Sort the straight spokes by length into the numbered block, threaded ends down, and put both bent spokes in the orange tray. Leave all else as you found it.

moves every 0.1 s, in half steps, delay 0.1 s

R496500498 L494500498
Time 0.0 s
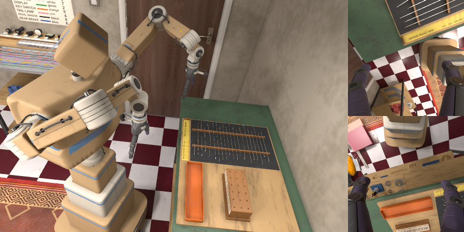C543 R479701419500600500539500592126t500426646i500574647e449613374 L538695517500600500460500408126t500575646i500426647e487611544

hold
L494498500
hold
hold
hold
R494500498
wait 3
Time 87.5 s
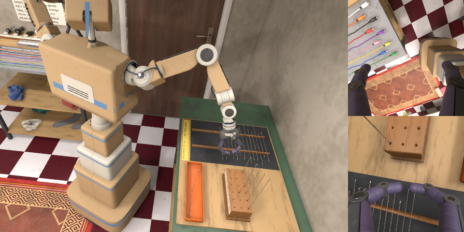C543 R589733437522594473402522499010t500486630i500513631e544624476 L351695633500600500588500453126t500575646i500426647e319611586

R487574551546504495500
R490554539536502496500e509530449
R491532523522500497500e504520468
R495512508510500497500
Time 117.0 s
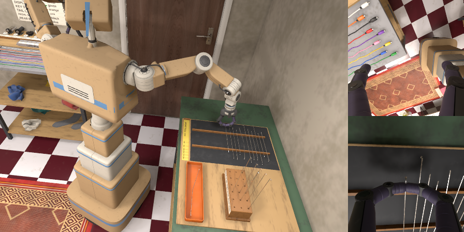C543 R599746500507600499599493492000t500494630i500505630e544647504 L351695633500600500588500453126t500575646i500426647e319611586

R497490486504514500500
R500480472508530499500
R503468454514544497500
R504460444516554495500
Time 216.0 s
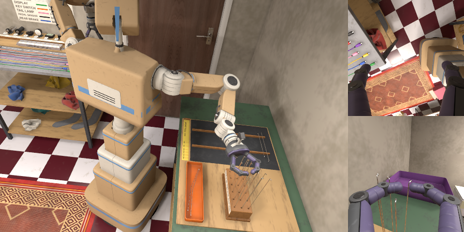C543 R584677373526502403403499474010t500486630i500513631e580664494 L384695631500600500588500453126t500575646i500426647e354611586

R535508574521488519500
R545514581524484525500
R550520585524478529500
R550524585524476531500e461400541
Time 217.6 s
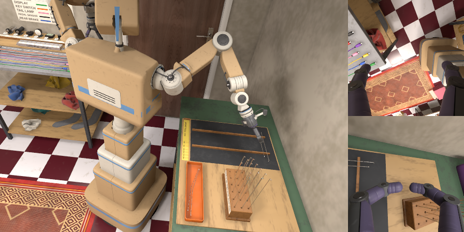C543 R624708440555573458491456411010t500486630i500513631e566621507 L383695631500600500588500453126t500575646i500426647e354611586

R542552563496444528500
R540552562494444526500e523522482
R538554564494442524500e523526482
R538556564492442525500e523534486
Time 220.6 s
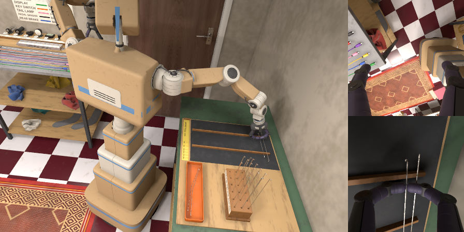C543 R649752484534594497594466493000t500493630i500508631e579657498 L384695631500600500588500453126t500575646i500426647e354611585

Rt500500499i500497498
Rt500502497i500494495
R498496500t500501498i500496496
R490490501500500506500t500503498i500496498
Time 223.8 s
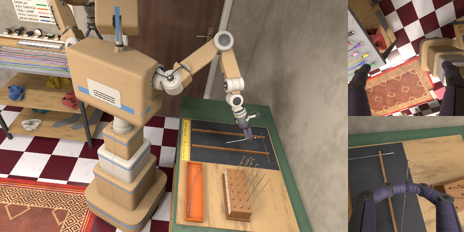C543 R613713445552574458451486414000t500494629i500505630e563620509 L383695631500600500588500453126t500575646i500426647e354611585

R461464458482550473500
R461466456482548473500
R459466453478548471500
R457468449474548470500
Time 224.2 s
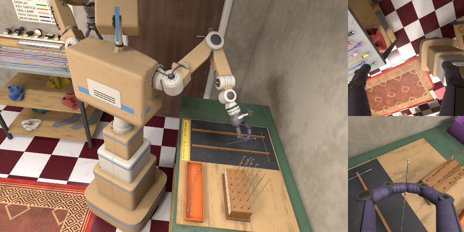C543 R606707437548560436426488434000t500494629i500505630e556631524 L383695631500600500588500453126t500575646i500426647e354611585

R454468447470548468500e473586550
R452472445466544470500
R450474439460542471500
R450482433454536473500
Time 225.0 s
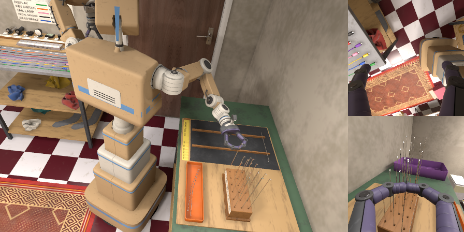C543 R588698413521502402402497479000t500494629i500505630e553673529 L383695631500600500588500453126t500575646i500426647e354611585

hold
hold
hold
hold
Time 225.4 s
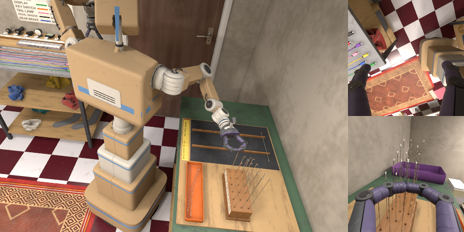C543 R588698412520500402402497480000t500494629i500505630e553675528 L383695631500600500588500453126t500575646i500426647e354611586

hold
R502500496
hold
R500500498
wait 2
R498502498
R496508498
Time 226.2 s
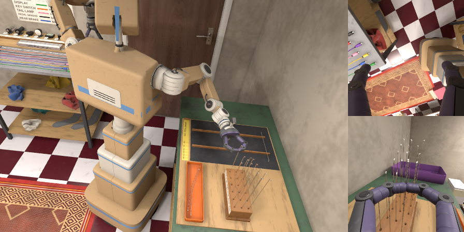C543 R588699412520500402402497480000t500494629i500505630e553675528 L383695631500600500588500453126t500575646i500426647e354611585

R498512498
R500516498
R500520498e492518499
R500528498e486528499
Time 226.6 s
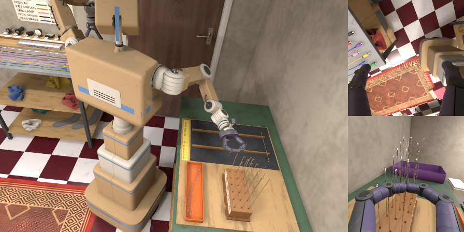C543 R587701412520500402402497480000t500494629i500505630e552678528 L383695631500600500588500453126t500575646i500426647e354611585

R500540498e480542495
R500550498e476548494
R500550496502502500500e481540491
R500540496e485532491
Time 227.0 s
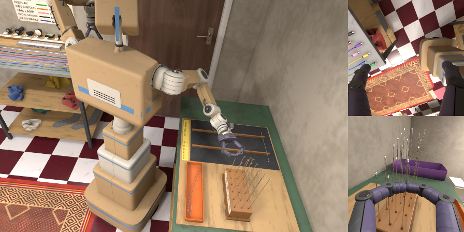C543 R587711412520500402402497480000t500494629i500505630e548687526 L383695631500600500588500453126t500575646i500426647e354611585

R500524498
hold
hold
hold
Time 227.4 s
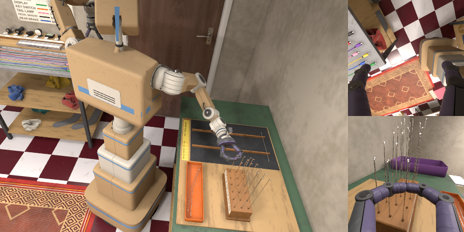C543 R587714412520500402402497480000t500494629i500505630e547689525 L383695631500600500588500453126t500575646i500426647e354611585

Rt500501499i500498499
Rt500501500i500499500
Rt500498500i500502500
Rt500495500i500505500
Rt500493500i500508500
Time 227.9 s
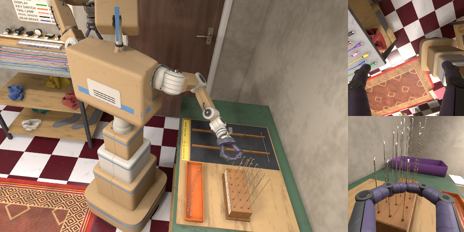C543 R587714412520500402402497480000t500493630i500506630e547689525 L383695631500600500588500453126t500575646i500426647e354611585

hold
hold
Ri500501500
R497494508
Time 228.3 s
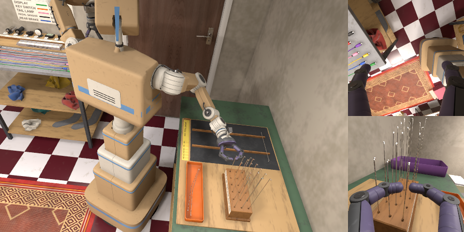C543 R587714412520500402402497480009t500487630i500513630e547689525 L383695631500600500588500453126t500575646i500426647e354611585

R494484528
R509486542510498499500
R539500542528498498500
R567514540546500497500
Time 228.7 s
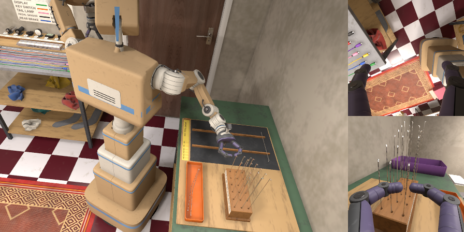C543 R588713419520505402402498479009t500487630i500513630e546681530 L383695631500600500588500453126t500575646i500426647e354611586

R585524539556500498500
R591528538560500496500
R591530538562500496500
R591532536564500494500e572394443
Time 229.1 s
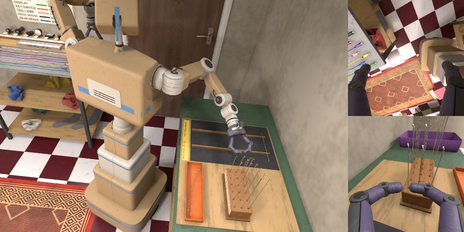C543 R605719427520541411402508481009t500487630i500513630e560660526 L384695631500600500588500453126t500575646i500426647e354611585

R592536534564500494500e571404423
R588538530562500494500
R588542528564500492500
R584546529563500490500
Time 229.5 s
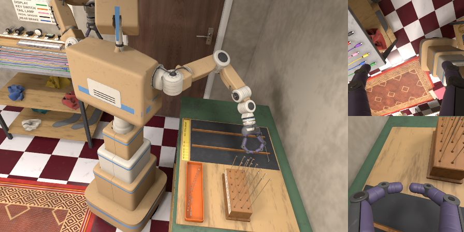C543 R627729436523577441403521490009t500487630i500513630e574644508 L384695631500600500588500453126t500575646i500426647e354611585

R582548527561498488500
R580550527561498486500
R576554529563498486500
R564546526555500486500
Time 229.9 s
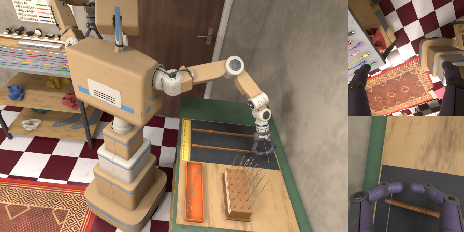C543 R644741443530593478405531500009t500487630i500513630e583643482 L384695631500600500588500453126t500575646i500426647e354611585

R547534517541500487500
R529520510525500490500
hold
R500500502504500498500
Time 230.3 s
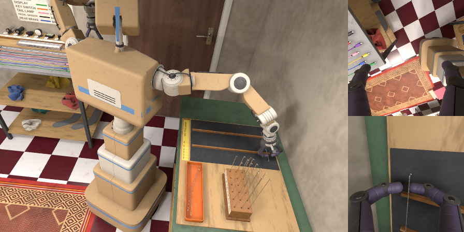C543 R651746446535594496407535507009t500487630i500513630e584649469 L384695631500600500588500453126t500575646i500426647e354611586

hold
hold
R496514498502500498500
R494528498
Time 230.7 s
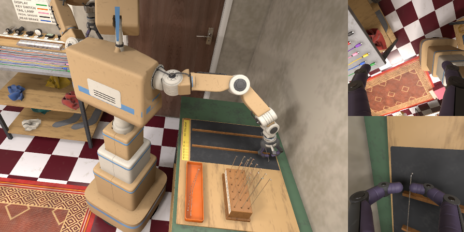C543 R651747447536593497407536507009t500487630i500513630e584650468 L384695631500600500588500453126t500575646i500426647e354611586

R494528498
R498518500
R498508500
hold
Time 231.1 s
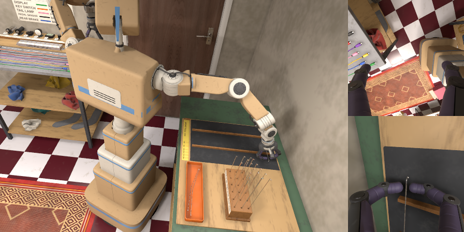C543 R651752447536593498407536507009t500487630i500513630e584654467 L384695631500600500588500453126t500575646i500426647e354611586

hold
Rt500505500i500496500
hold
Ri500496500
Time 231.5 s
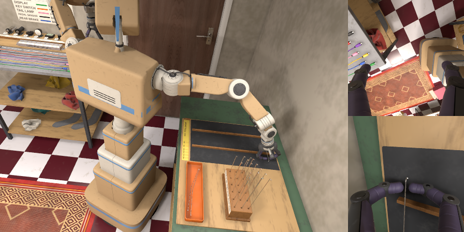C543 R651752447536593498407536507002t500491630i500510630e584654467 L384695631500600500588500453126t500575646i500426647e354611586

Rt500503500i500495500
Rt500503500
Rt500503500i500496500
Rt500500499i500497498
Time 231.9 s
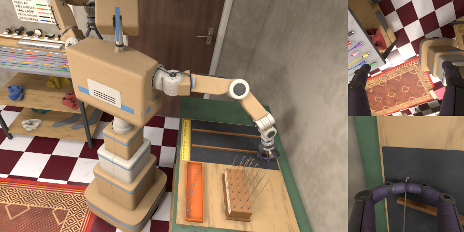C543 R651752447536593498407536507000t500493630i500506631e584654467 L384695631500600500588500453126t500575646i500426647e354611586

Rt500502498i500494497
Rt500503497i500494496
Rt500505497i500493496
hold
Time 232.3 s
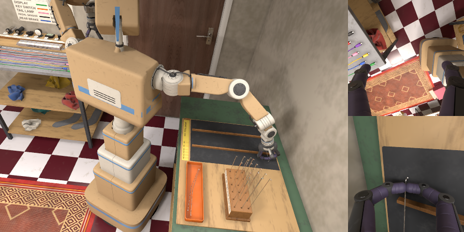C543 R651752447536593498407536507000t500493629i500506630e584654467 L384695631500600500588500453126t500575646i500426647e354611586

Rt500506497i500492495
R494492500500500502500i500491494
R482484501501500514500t500506496
R468474502502500526500
R454468501502498534500t500503498i500494497
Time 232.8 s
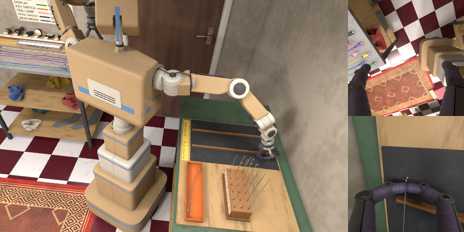C543 R649751447530595498405530508000t500494629i500506630e584652467 L384695631500600500588500453126t500575646i500426647e354611586

R448470501502498534500i500495498
R462480500501500522500
hold
hold
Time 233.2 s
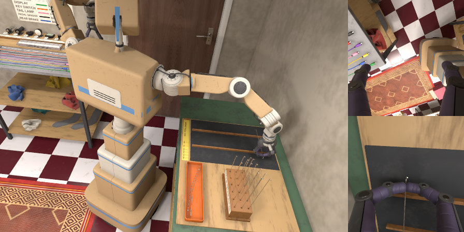C543 R641746447512599499401512507000t500493630i500506631e584649465 L384695631500600500588500453126t500575646i500426647e354611586

R498496500502500502500
hold
hold
hold
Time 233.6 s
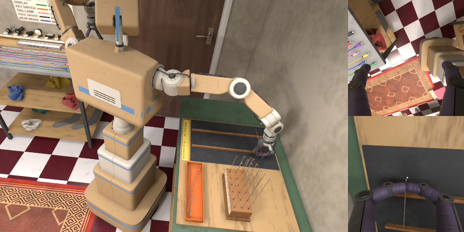C543 R641746447511599500401511508000t500493630i500506631e584650464 L384695631500600500588500453126t500575646i500426647e354611586

hold
R496494500
R494494500
hold
hold
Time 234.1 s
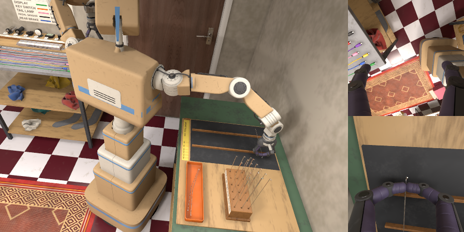C543 R640746448511599500401511508000t500493630i500506631e584649464 L384695631500600500588500453126t500575646i500426647e354611586

hold
R486478495490498501500
R471458488478496503500
R453432481466496508500
R436418474461496511500
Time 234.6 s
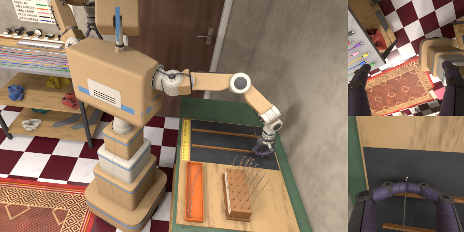C543 R637741446510599490401510505000t500493630i500506631e583642475 L384695631500600500588500453126t500575646i500426647e354611586

R430410470456496509500e469446614
R426408467454496509500
R424410465452496507500
R424414465452494503500
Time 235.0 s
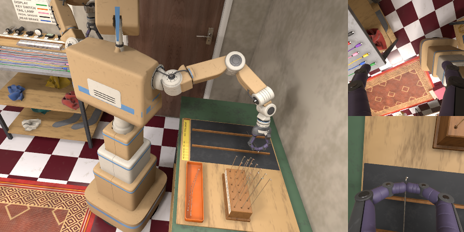C543 R623723439506592462400506499000t500493630i500506631e576633498 L384695631500600500588500453126t500575646i500426647e354611586

R422416465452494501500
R419418463450494499500
R419424461450492499500
R419426457448492499500
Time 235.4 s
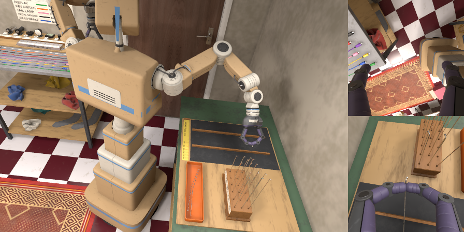C543 R607707431509575434400505492000t500493630i500506631e564638520 L384695631500600500588500453126t500575646i500426647e354611585

R419430453446494498500e439568574
R421434449444496498500e446582560
R424442443442498498500e453602543
R432450438440500498500
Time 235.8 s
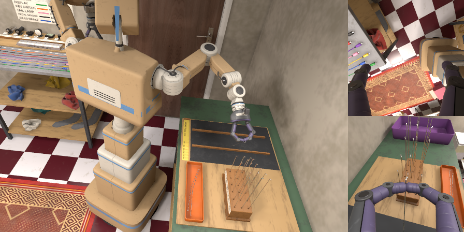C543 R591692421514545412401503486000t500493630i500506631e553654531 L383695631500600500588500453126t500575646i500426647e354611586

R451462431438500496500
R475470425439500494500
R504486436458498495500
R525496454480498497500
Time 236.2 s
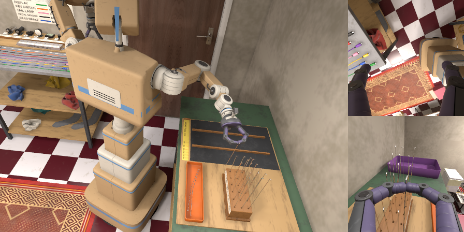C543 R584684406516503401401500484000t500493630i500506631e551682527 L383695631500600500588500453126t500575646i500426647e354611585

R523498476
R509498491498500500500
hold
hold
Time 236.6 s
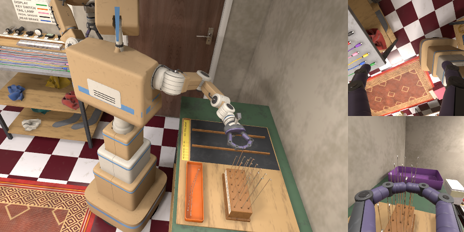C543 R587684403516500401401500484000t500493630i500506631e553684524 L384695631500600500588500453126t500575646i500426647e354611585

hold
hold
R502500496
R502502496
hold
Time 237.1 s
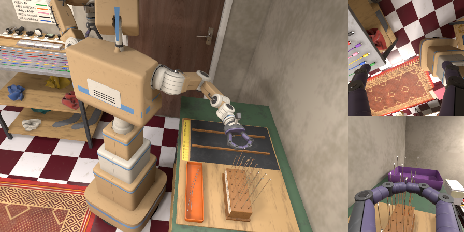C543 R587684403516500401401500484000t500493630i500506631e553685524 L383695631500600500588500453126t500575646i500426647e354611585

hold
R500498498
hold
R500500498
R498504498
R498508500
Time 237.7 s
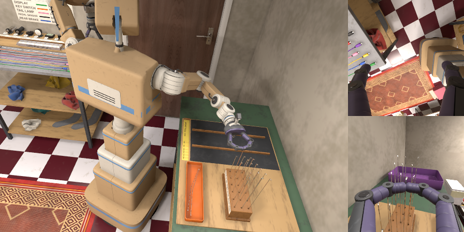C543 R587685403516500401401500484000t500493630i500506631e553685524 L383695631500600500588500453126t500575646i500426647e354611585

R498512498
R500516498
R500522498
R498532498
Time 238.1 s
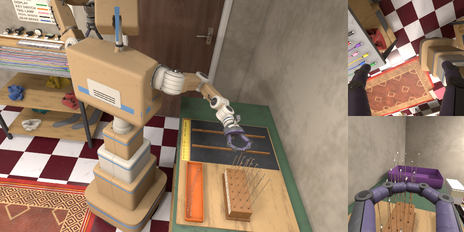C543 R587688404516500401401500484000t500493630i500506631e552687523 L383695631500600500588500453126t500575646i500426647e354611585

R498546496
R500552498e490518495
R500548498e492514497
R500532498e492512497
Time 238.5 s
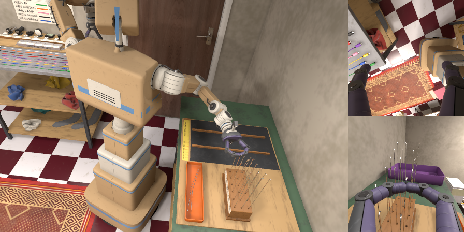C543 R587698404516500401401500484000t500493630i500506631e549691522 L383695631500600500588500453126t500575646i500426647e354611585

R500516498
hold
hold
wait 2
Rt500502499i500496498
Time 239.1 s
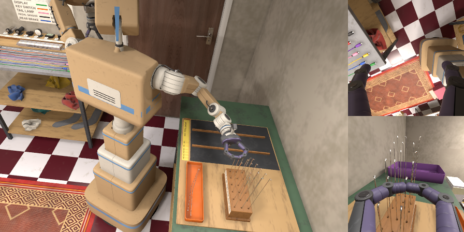C543 R587700404516500401401500484000t500493630i500506631e549693522 L383695631500600500588500453126t500575646i500426647e354611586

Rt500501499i500499499
Rt500499500i500501500
Rt500497500i500503500
Rt500495500i500505500
Rt500494500i500507500
Rt500496500i500505500
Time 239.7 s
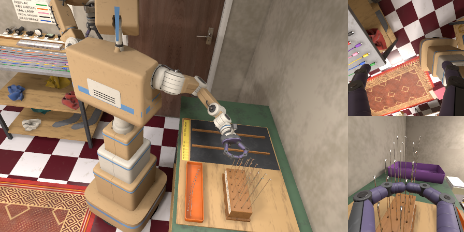C543 R587700404516500401401500484005t500489630i500510630e549692522 L383695631500600500588500453126t500575646i500426647e354611586

hold
R500498500
R497490516
R496480536502502500500
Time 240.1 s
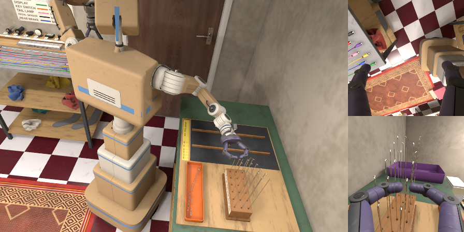C543 R587700404516500401401500484009t500487630i500513631e548692523 L383695631500600500588500453126t500575646i500426647e354611586

R513466553506510500500
R538456558510518499500t500496500i500505500
R558452566514524501500t500484501i500516500
R569450572516528501500t500479503i500521503
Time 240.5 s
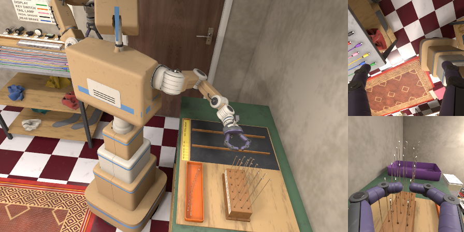C543 R591693415508505400400501492014t500484630i500515631e550677529 L383695631500600500588500453126t500575646i500426647e354611586

R571450574518528501500t500484503
R569454572520524499500t500492502
R556464560516518499500
R541474545512514499500
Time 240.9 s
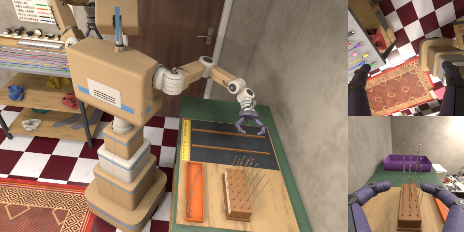C543 R605684431490518402401501510052t500465633i500534633e559659527 L384695631500600500588500453126t500575646i500426647e354611585

R522486523508508499500
hold
hold
hold
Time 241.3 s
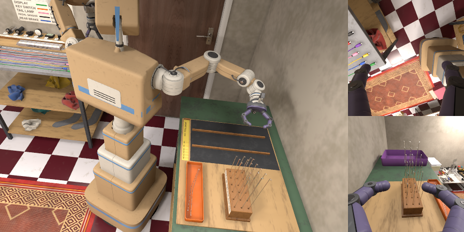C543 R609681436485522404401500515052t500465633i500534633e561655525 L384695631500600500588500453126t500575646i500426647e354611585

hold
hold
hold
hold
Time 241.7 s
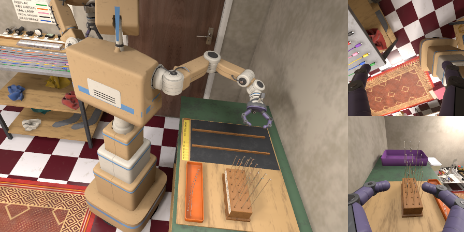C543 R609681436485522404401500515052t500465633i500534633e561655525 L383695631500600500588500453126t500575646i500426647e354611585

hold
hold
hold
